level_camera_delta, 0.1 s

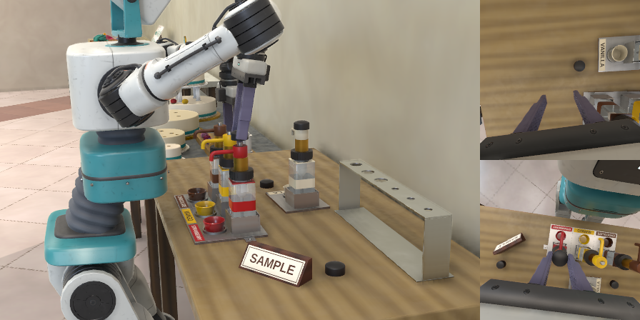R -10 309 1428, -17 98 -4, -22 0 97, 38. L -30 421 1822, 0 100 0, 35 0 -94, 69. Base. Camera 1364, -1 25 97, 100 3 0

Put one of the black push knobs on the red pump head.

R500511500500500500490 L500500500 B500500500
